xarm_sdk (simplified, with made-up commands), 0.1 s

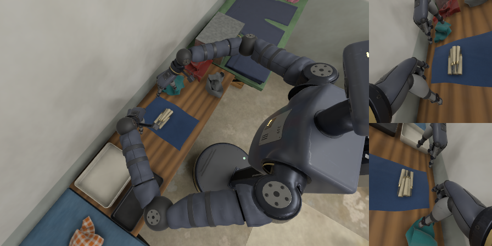R 610 -51 103, 1 -1 -100, 49 87 0, 66, tips 15 -9 124, 15 101 125, 6 43 75, -10 40 66, -21 39 60. L 612 157 102, 1 1 -100, -48 88 0, 67, tips 15 9 124, 15 -103 125, 6 -44 74, -10 -40 66, -21 -39 60. Base. Camera 311 347 876, 14 -35 -92, -85 -52 7
right.set_servo_cartesian([610.3, -51.0, 102.9, 179.9, 0.8, 150.9])
right.set_gripper_position(583)
right.move_thumb(14.9, -8.7, 124.1)
right.move_index(14.8, 100.9, 125.2)
right.move_middle(5.9, 43.4, 74.6)
right.move_ring(-9.8, 40.3, 66.5)
right.move_little(-21.0, 39.5, 59.5)
left.set_servo_cartesian([611.5, 157.2, 102.2, 179.7, 0.9, -151.1])
left.set_gripper_position(595)
left.move_thumb(14.8, 8.9, 124.0)
left.move_index(14.8, -102.9, 124.6)
left.move_middle(6.4, -43.8, 74.4)
left.move_ring(-9.9, -40.4, 66.0)
left.move_little(-21.4, -39.2, 59.8)
base.move(0.0, 0.0, 0.0)

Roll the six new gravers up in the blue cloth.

right.set_servo_cartesian([613.9, -47.8, 101.8, 179.9, 1.7, 152.7])
right.set_gripper_position(529)
right.move_thumb(14.8, -3.2, 125.0)
right.move_index(14.9, 97.3, 125.8)
right.move_middle(6.0, 43.4, 74.5)
right.move_ring(-9.8, 40.0, 66.6)
right.move_little(-20.6, 39.2, 60.0)
left.set_servo_cartesian([614.9, 154.7, 100.8, 179.9, 2.0, -152.9])
left.set_gripper_position(519)
left.move_thumb(14.8, 3.5, 125.5)
left.move_index(14.8, -96.2, 126.1)
left.move_middle(6.5, -43.8, 74.3)
left.move_ring(-9.9, -40.5, 65.8)
left.move_little(-21.3, -39.2, 59.3)
base.move(0.1, 0.0, 0.0)
